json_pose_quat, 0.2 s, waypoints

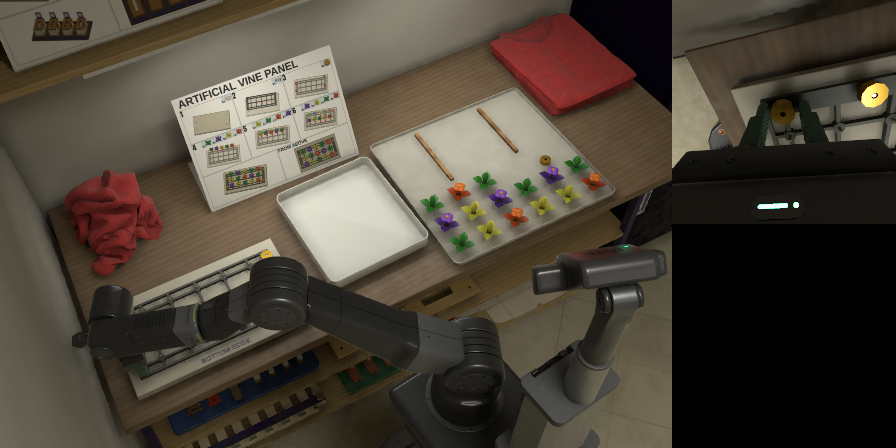R 488 551 46, 0 0 -100, 97 -23 0, 35. Base. Camera -438 561 1520, 53 -30 -79, -55 -84 -5
{"arm": {"position": [0.488, 0.551, 0.046], "rotation": [0.001, 0.784, 0.621, 0.000], "gripper": 0.035}, "base": [0.000, 0.000, 0.000]}

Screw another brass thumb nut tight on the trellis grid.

{"arm": {"position": [0.488, 0.551, 0.045], "rotation": [0.001, 0.621, 0.784, 0.000]}, "base": [0.000, 0.000, -0.001]}
